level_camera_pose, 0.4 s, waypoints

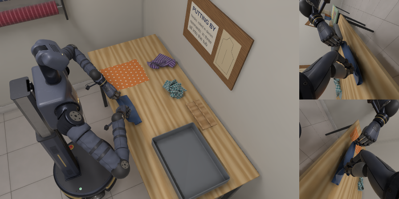R -140 1324 881, 46 85 25, -46 -1 89, 0, tips 15 40 126, 22 51 126, 4 47 125, -12 47 122, -28 49 109. L -221 1324 1036, 46 85 24, -46 0 89, 0, tips 14 -40 125, 23 -48 125, 7 -49 126, -12 -47 122, -28 -49 109. Base. Camera 1414, 1 79 61, 100 -1 0
R465831470546585525454499589000t500500500i500500500m500500500r500500500l500500500 L445831509546585524454500589000t500500500i500500500m500500500r500500500l500500500 B500500500

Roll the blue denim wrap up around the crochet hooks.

R464832470554579529454499589000t504541479i496477489m501490495l500501500 L444832509555579528454500589000t506462480i496519490m497510495
